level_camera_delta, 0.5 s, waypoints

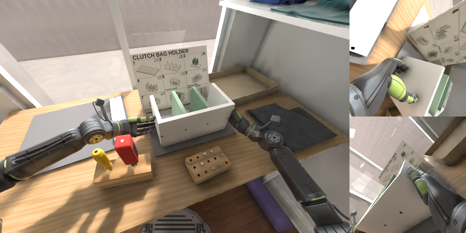R 183 415 391, -100 0 10, 10 1 100, 32, tips 55 105 72, 27 147 93, 4 157 97, -18 148 94, -40 124 83. L -98 422 369, 96 3 28, 18 -83 -53, 80, tips 15 2 124, 21 -94 125, 4 -93 125, -12 -95 121, -28 -96 107. Base. Head 0 47. Camera 525, 0 73 68, 100 0 0

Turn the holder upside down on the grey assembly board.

R486473497486493495484t498498504i500492509m502492510r501491510l500498504 L512480503486501493501t500499500i501500500m500498501r500500500l500500500 B500500500 E499500
